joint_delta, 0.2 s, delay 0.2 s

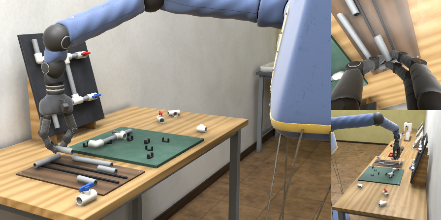R joints 99 2 -115 73 -69 15 114, 861 117 77, 0 0 -100, 68 74 0, 6, tips 0 -15 176, 15 19 178, -15 8 175. Torso joints 759. Base. Camera 129 1412 514, 26 -94 -22, -96 -26 -1

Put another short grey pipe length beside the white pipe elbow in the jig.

R512587483530504502439494t500507497i500487495m500500500 B500500500
